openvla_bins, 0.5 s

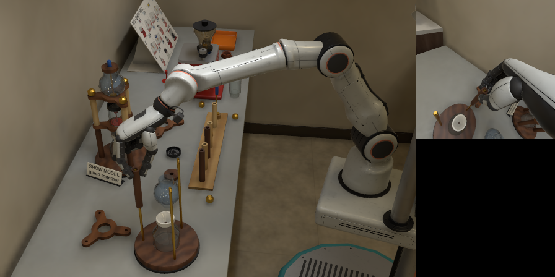R -204 91 1461, -2 90 43, -100 1 -7, 11, tips 22 50 176, 34 84 178, 8 82 177, -15 61 79, -31 59 72. Base. Camera 1244, -1 -81 -59

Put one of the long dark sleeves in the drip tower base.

129 186 172 94 130 126 0 128 128 128 128 128 128 128 128 128 128 128 128 128 128 128 128 128 128
